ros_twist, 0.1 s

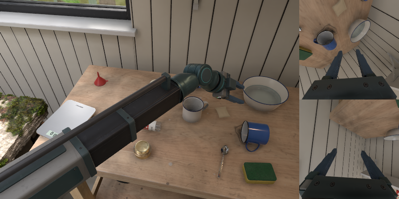R 808 -170 247, 90 0 -43, 0 100 0, 80. L 865 235 203, 77 -16 -61, 56 64 53, 44. Camera 298 -104 767, 35 62 -70, 85 -53 -4

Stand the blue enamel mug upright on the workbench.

right_twist: {linear: {x: 0.000, y: 0.000, z: 0.000}, angular: {x: 0.00, y: 0.00, z: 0.00}}
right_gripper: {position: 0.080}
left_twist: {linear: {x: 0.000, y: 0.000, z: 0.000}, angular: {x: 0.00, y: 0.00, z: 0.00}}
left_gripper: {position: 0.044}
